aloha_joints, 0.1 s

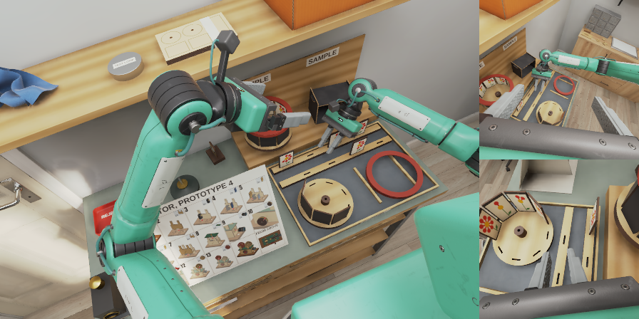R joints 39 34 -41 80 -93 88 -83, 595 -193 129, -20 60 -77, 94 33 1, 26. L joints 61 24 -28 127 -97 89 14, 471 24 555, 20 -81 -56, -95 -30 9, 110. Torso joints 825. Base. Camera 112 181 958, 56 -10 -82, -35 -93 -13
[1.061, 0.426, -0.482, 2.209, -1.686, 1.548, 0.244, 1.00, 0.678, 0.601, -0.718, 1.392, -1.620, 1.541, -1.453, 0.24, 0.825, 0.000, 0.000, 0.000]

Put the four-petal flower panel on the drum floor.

[1.061, 0.426, -0.482, 2.210, -1.686, 1.548, 0.244, 1.00, 0.665, 0.634, -0.676, 1.364, -1.621, 1.476, -1.389, 0.24, 0.825, 0.000, 0.000, 0.000]
